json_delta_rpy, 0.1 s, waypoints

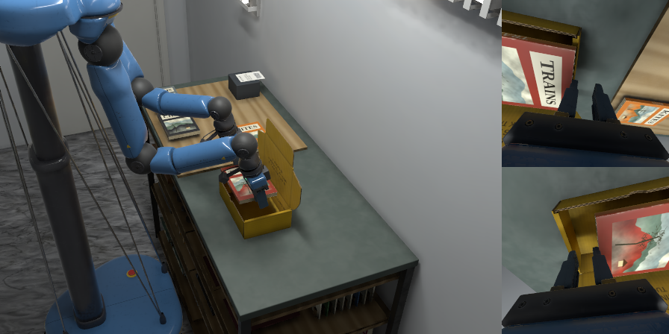R 466 -407 113, 24 -1 -97, 1 100 -1, 27. L 467 -176 112, 24 2 -97, 0 100 2, 27. Base. Camera -40 -1600 1189, 30 75 -59, 93 -36 1

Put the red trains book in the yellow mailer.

{"right": {"position": {"x": -1.1, "y": 4.6, "z": 0.4}, "rotation": {"roll": 0.4, "pitch": 0.1, "yaw": 0.9}, "grip": 0.31}, "left": {"position": {"x": 0.1, "y": -2.4, "z": 2.4}, "rotation": {"roll": -1.0, "pitch": -0.2, "yaw": -0.1}, "grip": 0.31}, "base": {"forward": 0.2, "left": 0.7, "turn_left": 0.0}}
